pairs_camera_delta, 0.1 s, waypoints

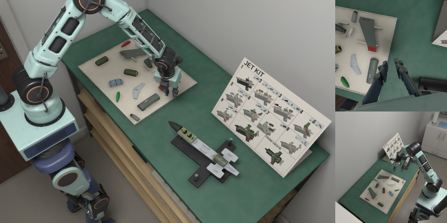R 14 -82 1443, 9 40 91, 93 29 -22, 25. Base. Camera 1203, 0 -60 -80

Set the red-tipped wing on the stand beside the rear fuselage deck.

position x=-29 y=-48 z=+59 rotation rx=+3.6 ry=+15.2 rz=+16.1 | base forward=+0 left=+0 turn_left=+0.0
